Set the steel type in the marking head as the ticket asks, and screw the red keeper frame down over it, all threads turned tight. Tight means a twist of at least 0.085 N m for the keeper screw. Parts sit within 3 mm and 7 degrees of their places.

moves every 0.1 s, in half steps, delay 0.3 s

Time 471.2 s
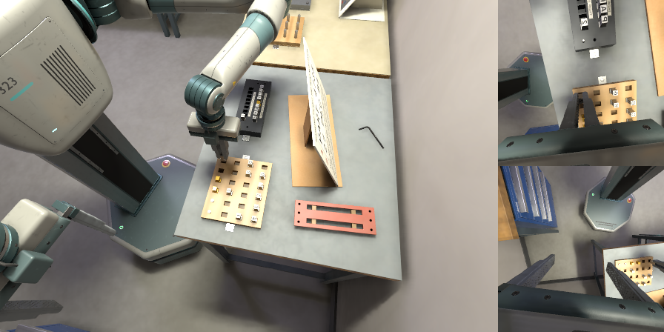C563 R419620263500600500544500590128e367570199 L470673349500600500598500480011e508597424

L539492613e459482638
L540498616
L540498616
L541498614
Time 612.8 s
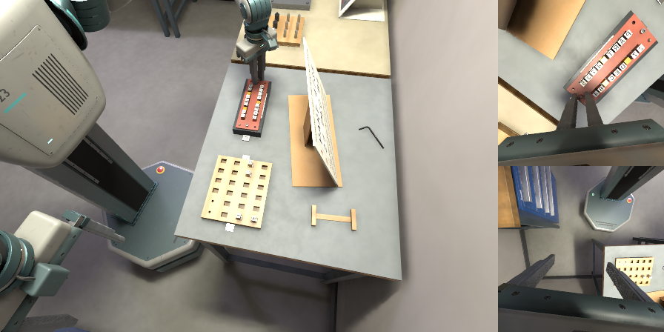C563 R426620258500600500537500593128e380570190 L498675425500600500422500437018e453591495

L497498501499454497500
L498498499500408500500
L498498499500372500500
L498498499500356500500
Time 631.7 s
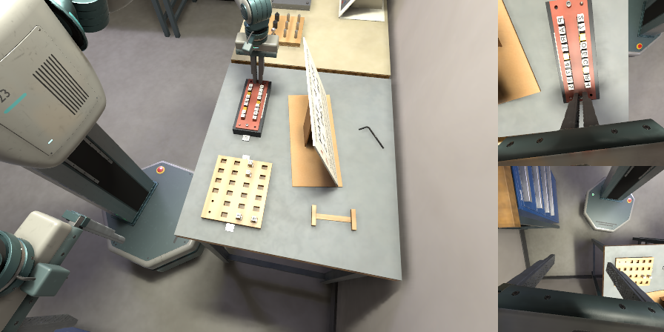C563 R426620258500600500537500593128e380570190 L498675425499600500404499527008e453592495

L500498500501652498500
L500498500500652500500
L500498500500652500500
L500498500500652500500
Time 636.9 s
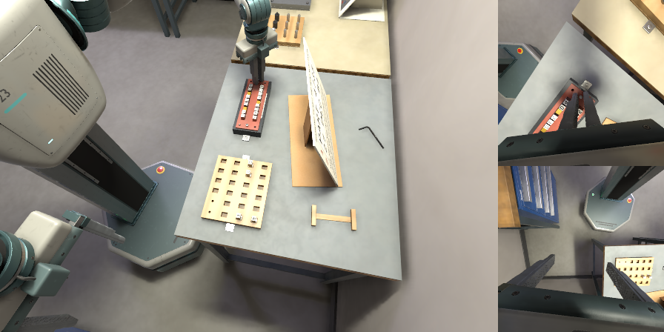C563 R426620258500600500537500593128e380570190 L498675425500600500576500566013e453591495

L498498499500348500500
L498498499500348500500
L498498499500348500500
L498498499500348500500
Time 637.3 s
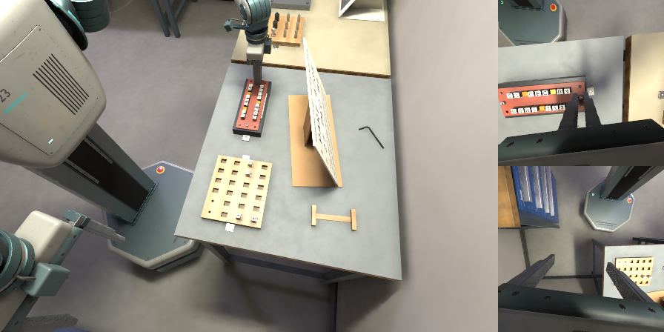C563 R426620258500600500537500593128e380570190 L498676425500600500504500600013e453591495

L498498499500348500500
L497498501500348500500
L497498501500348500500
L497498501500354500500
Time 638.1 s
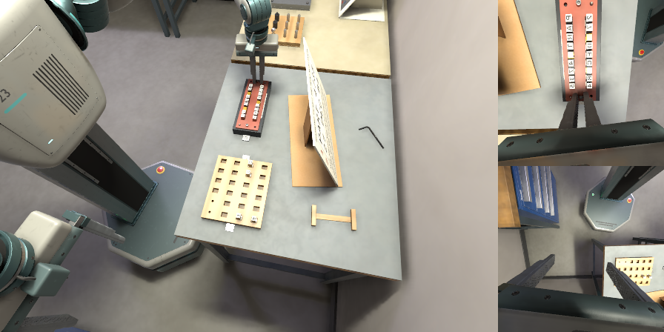C563 R426620258500600500537500593128e380570190 L498676425500600500400500499013e453592495

hold
hold
hold
L500500500500508500500
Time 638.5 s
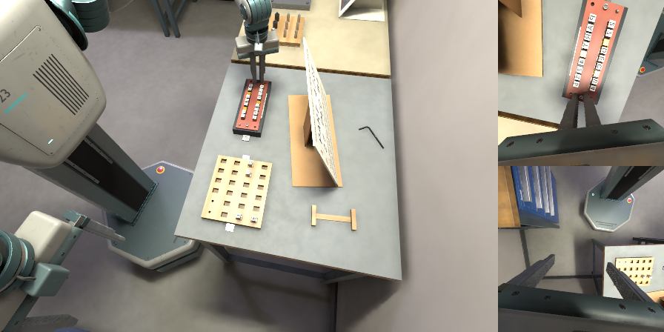C563 R426620258500600500537500593128e380570190 L498675425500600500402500480008e453592495

L500500500500546500500
L500500500498590499500
L500500500498626499500
L500500500498642499500
L500500500501648498500
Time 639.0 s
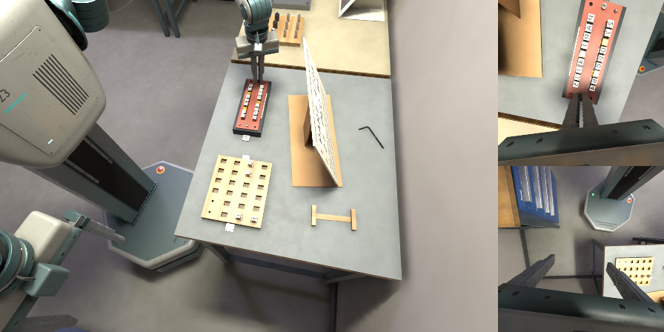C563 R426620258500600500537500593128e380570190 L498675425499600500401500485007e453592495

L500500500501650498500
L500500500501652498500
L500500500500654500500e506494499
L500500500498654499500
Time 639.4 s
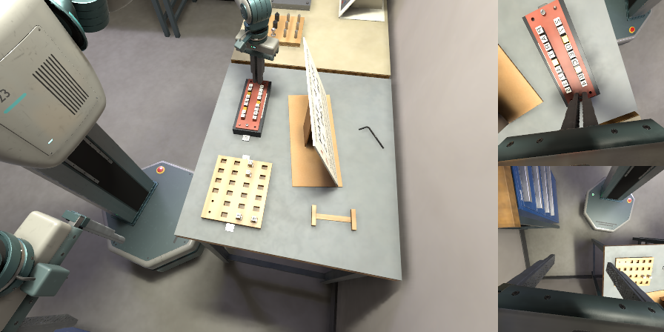C563 R426620258500600500537500593128e380570190 L498675425499600500415500552007e453592495

L500500500498652499500
L500500500498652499500
L500500500501652498500
L500500500501652498500
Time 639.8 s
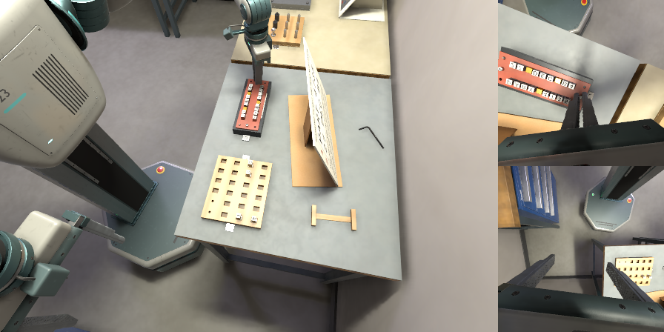C563 R426620258500600500537500593128e380570190 L498675425500600500480500598007e453591495

L500500500501652498500
L500500500498652499500
L500500500498652499500
L498500499498652499500
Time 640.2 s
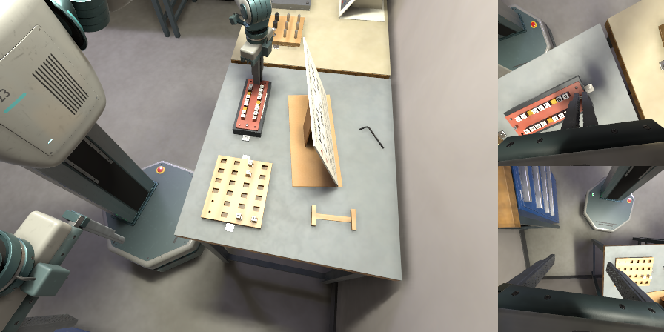C563 R426620258500600500537500593128e380570190 L498675425500600500558500582007e453591495

L498500499498652499500
L498500499500652500500
L498500499500652500500
L498500499500652500500
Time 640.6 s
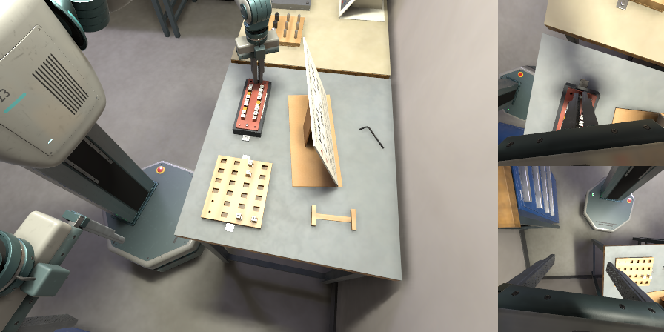C563 R426620258500600500537500593128e380570190 L498676425500600500599500514007e453591495

L498500499498652499500e503496499
L498500499498652499500
L498500499498652499500
L498500499498652499500
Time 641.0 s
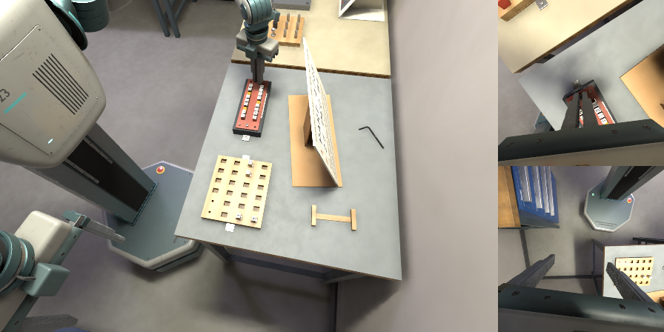C563 R426620258500600500537500593128e380570190 L498676425500600500578501437007e453592495

L498500499498652499500
L498500499500652500500
L498500499500646500500
L498500499500608500500
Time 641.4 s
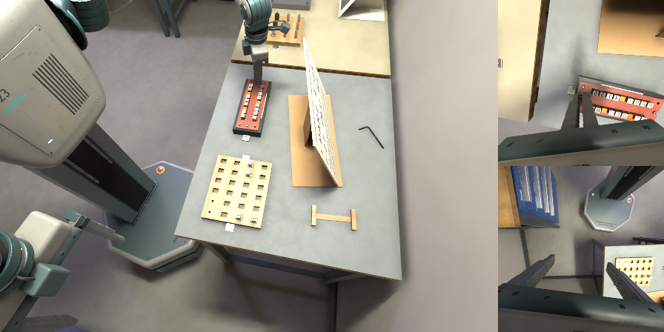C563 R426620258500600500537500593128e380570190 L498676425500600500507500400007e453591495

L498500499500564500500
hold
hold
hold
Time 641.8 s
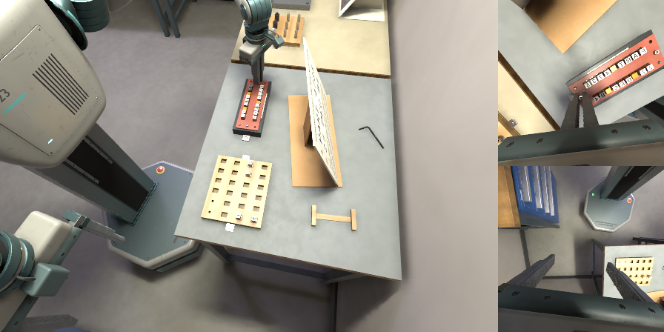C563 R426620258500600500537500593128e380570190 L498676425500600500437500423008e453591495

hold
L497500501500500500510
L497500501500500500505
hold
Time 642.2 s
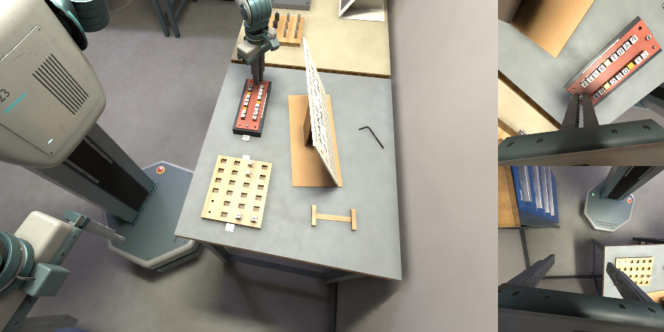C563 R426620258500600500537500593128e380570190 L498676425500600500428500431008e453591495

hold
L498494499
L498482499
L497466498500498500516
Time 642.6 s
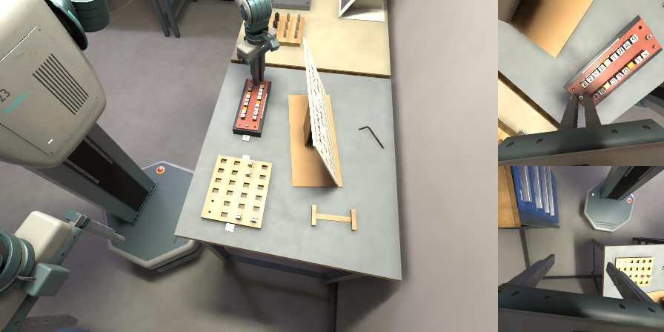C563 R426620258500600500537500593128e380570190 L498676425500600500428500431013e453591495

L493452488500492500500
L487444473500486500500
L476442442500478500500e535496479
L464444411500470500500e557500463
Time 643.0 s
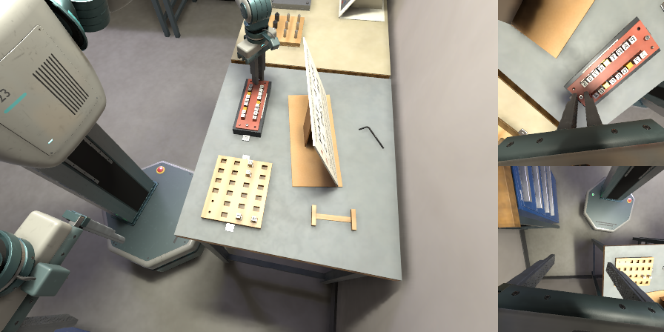C563 R426620258500600500537500593128e380570190 L498674425500600500428500431029e453591495

L455452388500464500500
L451460376500462500500
L449468372500462500500
L448472374500462500500
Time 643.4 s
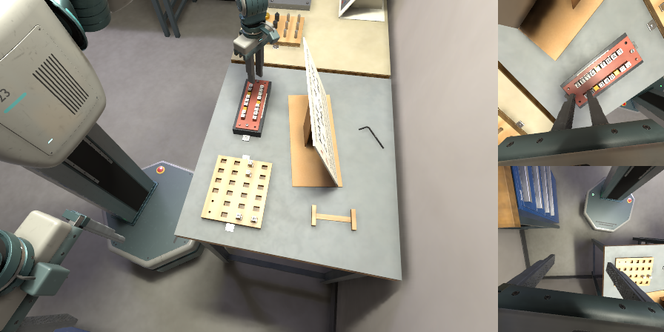C563 R426620258500600500537500593128e380570190 L495666418500600500435500424029e457590493

L452478389500466500500
L461484409500472500500
L474490441
hold
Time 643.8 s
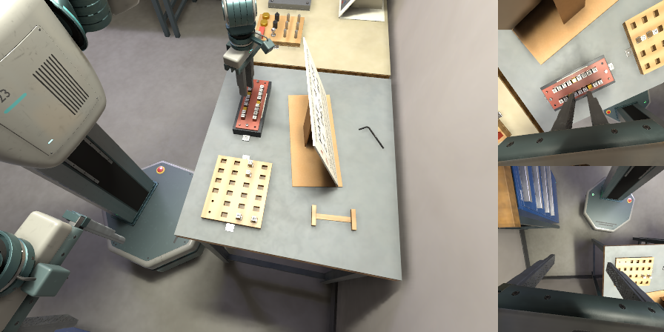C563 R426620258500600500537500593128e380570190 L488660398500600500452500412029e471593482

hold
hold
hold
hold
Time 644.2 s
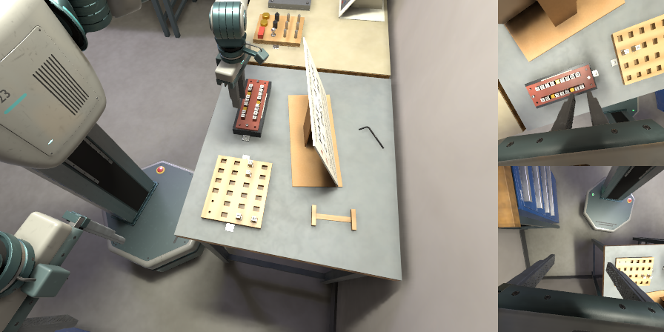C563 R426620258500600500537500593128e380570190 L483658387500600501463501407029e480595471

B500501501
B503506508
B508516522
B513528539
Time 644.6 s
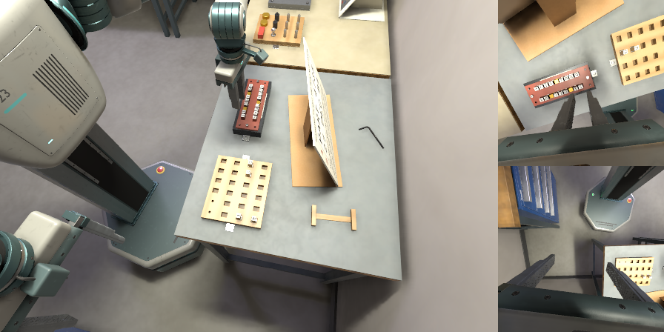C563 R426620258500600500537500593128e380570190 L483658386500600500463500407029e480595471

B517539553
L504504509497498501500 B520547563
B522551569
B522552571
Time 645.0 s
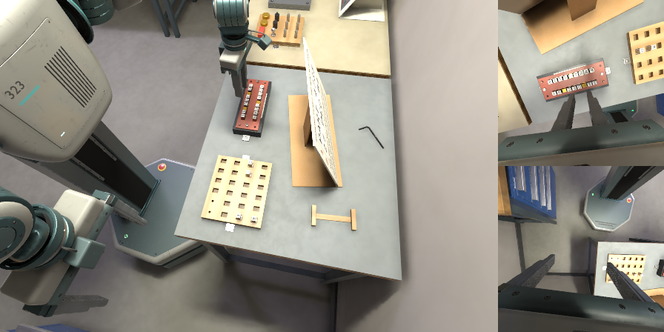C563 R440620269500600501529499596128e395570196 L486658402500600501470501404029e478595483

B521550568
B519545562
B516538552
B513528539
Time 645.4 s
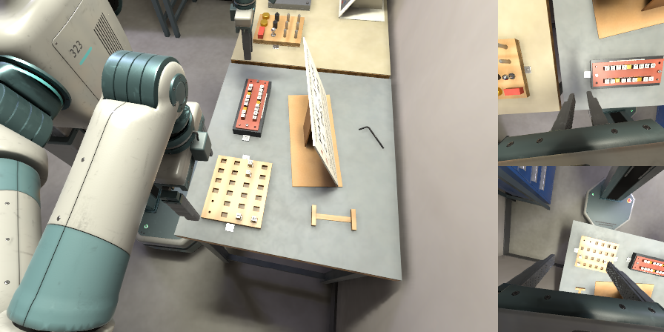C563 R472620306500600500509500600128e441570223 L490658445500600500491500400029e465595521

B508516523
hold
hold
hold
